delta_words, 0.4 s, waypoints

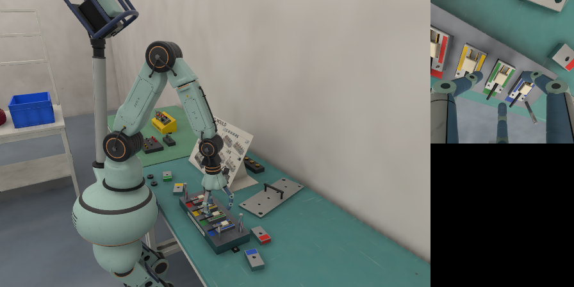R -11 670 949, 4 100 -7, 44 -8 -89, 77, tips 0 -47 147, 40 23 147, -40 23 147. Base. Camera 765, -1 39 92, 100 2 0

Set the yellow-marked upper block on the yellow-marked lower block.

R left 1 near 1 tipaway 0 open 1i500500500m500500500 B431491499
